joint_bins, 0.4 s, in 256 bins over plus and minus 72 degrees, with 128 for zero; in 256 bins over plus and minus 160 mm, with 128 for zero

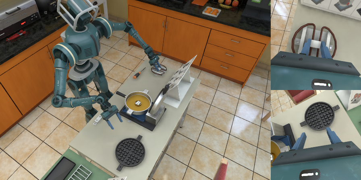R joints 26 46 -28 104 26 -74 -137, 559 -344 173, 63 -14 -76, -22 -98 0, 70. L joints 15 68 -44 87 48 -27 -153, 487 468 34, 61 1 -79, -1 -100 -1, 33. Torso joints 487. Base. Camera 1060 -941 1358, -35 58 -74, 86 52 1

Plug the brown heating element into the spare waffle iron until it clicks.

128 128 128 128 128 128 128 163 128 132 131 140 121 118 138 0 128 128 128 128
